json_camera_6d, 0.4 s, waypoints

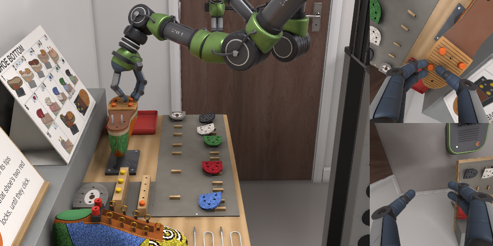R 119 -318 1829, 1 91 41, -3 41 -91, 65, tips 0 -41 146, 12 40 146, -12 40 146. L -168 -83 1494, 5 90 44, -86 26 -43, 14, tips 0 17 146, 12 -16 147, -12 -14 146. Base. Camera 710, -1 -91 -41
{"right": {"position": [0.119, -0.318, 1.829], "rotation": [1.000, -0.001, -0.030, -0.027, 0.415, -0.910], "gripper": 0.065, "thumb": [0.000, -0.041, 0.146], "index": [0.012, 0.040, 0.146], "middle": [-0.012, 0.040, 0.146]}, "left": {"position": [-0.168, -0.083, 1.494], "rotation": [0.501, 0.354, -0.790, -0.864, 0.259, -0.431], "gripper": 0.014, "thumb": [0.000, 0.017, 0.146], "index": [0.012, -0.016, 0.147], "middle": [-0.012, -0.014, 0.146]}, "base": [0.000, 0.000, 0.000]}

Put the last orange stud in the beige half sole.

{"right": {"position": [0.118, -0.317, 1.829], "rotation": [1.000, -0.001, -0.030, -0.027, 0.415, -0.910], "gripper": 0.064, "thumb": [0.000, -0.041, 0.146], "index": [0.012, 0.040, 0.146], "middle": [-0.012, 0.041, 0.146]}, "left": {"position": [-0.168, -0.105, 1.482], "rotation": [0.497, 0.360, -0.790, -0.866, 0.263, -0.425], "gripper": 0.016, "thumb": [0.000, 0.016, 0.146], "index": [0.012, -0.016, 0.147], "middle": [-0.012, -0.016, 0.146]}, "base": [0.000, 0.000, 0.000]}
